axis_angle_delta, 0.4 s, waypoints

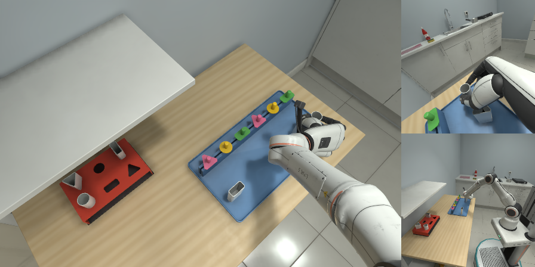R 387 -694 86, 29 -71 -64, -93 -38 -1, 18, tips 21 38 177, 22 92 179, 9 62 105, -14 57 93, -30 55 84. Base. Camera 464 -120 839, 26 -37 -89, -84 -55 -2

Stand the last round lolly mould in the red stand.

position: 0.1 0.0 1.6; gripper: 0.3; thumb: 0.0 0.4 -0.2; index: 0.0 -0.3 -0.1; middle: 0.0 0.0 -0.6; ring: -0.1 0.0 -0.5; little: 0.1 0.1 -0.5
base: 0.0 0.0 0.0
